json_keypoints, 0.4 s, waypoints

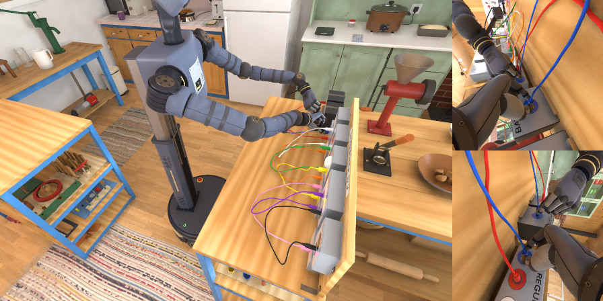R 698 100 918, 80 -12 -59, 16 99 0, 0, tips 15 35 124, 16 56 126, 7 45 63, -10 43 56, -22 42 51. L 686 240 921, 78 -17 -60, 21 98 0, 0, tips 15 -37 123, 16 -58 125, 7 -45 63, -10 -43 56, -22 -42 51. Base. Camera 434 -860 1691, -18 69 -70, 98 19 -7
{"right": {"points": [602.6, 114.7, 988.8, 696.5, 90.0, 917.5, 699.6, 109.8, 917.6], "thumb": [15.1, 35.4, 123.9], "index": [16.3, 56.3, 125.6], "middle": [6.8, 44.5, 62.6], "ring": [-9.9, 42.7, 56.0], "little": [-21.8, 41.6, 50.8]}, "left": {"points": [592.5, 260.6, 993.0, 688.5, 250.2, 921.1, 684.3, 230.6, 921.1], "thumb": [15.3, -37.3, 123.5], "index": [15.8, -58.0, 125.4], "middle": [6.5, -45.0, 62.7], "ring": [-9.9, -43.0, 56.0], "little": [-21.5, -41.7, 51.3]}, "base": [0.0, 0.0, 0.000]}

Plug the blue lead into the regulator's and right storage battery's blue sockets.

{"right": {"points": [607.4, 112.2, 987.1, 701.2, 86.3, 916.1, 704.5, 106.0, 916.1], "thumb": [17.4, 64.3, 110.9], "index": [22.0, 26.4, 109.7], "ring": [-9.9, 42.8, 55.7], "little": [-21.4, 41.6, 50.9]}, "left": {"points": [595.8, 260.2, 992.4, 692.1, 250.3, 920.8, 687.9, 230.4, 920.8], "thumb": [17.3, -64.3, 111.5], "index": [21.7, -29.4, 111.6], "middle": [6.5, -45.1, 62.7], "ring": [-10.0, -43.2, 55.8], "little": [-20.9, -41.6, 51.0]}}
